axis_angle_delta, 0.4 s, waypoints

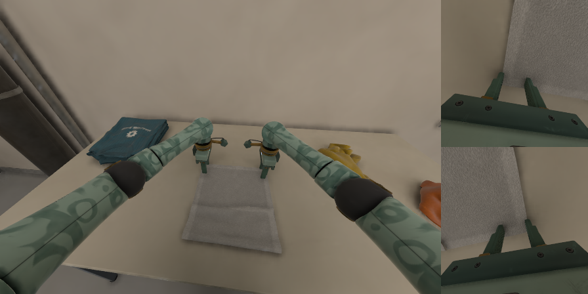R 619 -124 836, 0 1 -100, 100 1 0, 44. L 617 135 835, 0 0 -100, -100 -1 0, 44. Base. Head 7 40. Camera 166 10 1341, 76 9 -64, 12 -99 0

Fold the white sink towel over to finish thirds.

right position: -0.4 0.0 -0.4; rotation: 0.24 0.97 0.03 0.8; gripper: 2.8
left position: -0.2 0.0 -0.4; rotation: -0.05 0.60 0.80 0.7; gripper: 2.8
base: 0.0 0.0 0.0
head: 0.1 0.0
